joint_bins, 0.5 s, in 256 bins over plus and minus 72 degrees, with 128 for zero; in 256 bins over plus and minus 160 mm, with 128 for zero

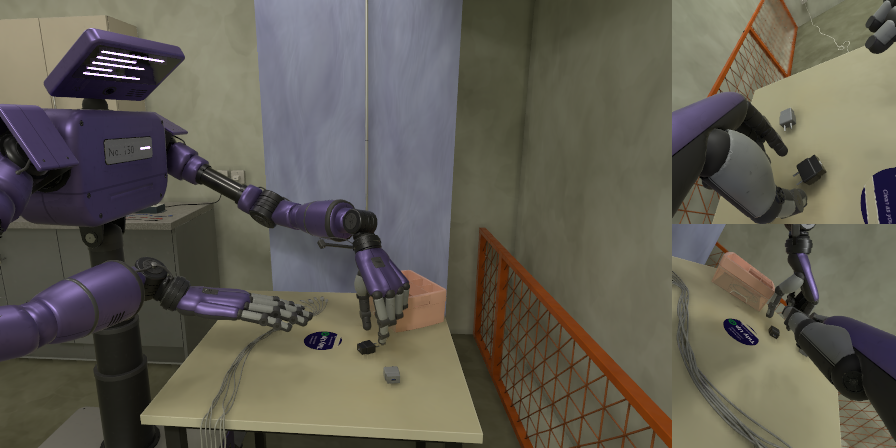R joints 32 59 -72 139 -10 -65 75, 560 -239 818, 32 8 -94, 91 24 33, 52, tips 97 182 130, 46 251 169, 7 269 178, -30 253 170, -70 215 149. L joints 62 0 -54 53 59 -61 -24, 904 -98 815, 0 0 -100, -48 88 0, 43, tips 26 -34 218, 26 -130 220, 11 -76 130, -17 -70 116, -37 -68 104. Torso joints 500. Camera 920 -1317 1430, -10 97 -23, 99 10 -2

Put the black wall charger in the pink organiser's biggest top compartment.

128 128 128 128 128 128 128 79 128 128 128 128 128 128 128 128 128 128 128 128 128 128 128 125 128 127 130 126 130 129 65 128 128 128 128 128 128 128 128 128 128 128 128 128 128 128 128
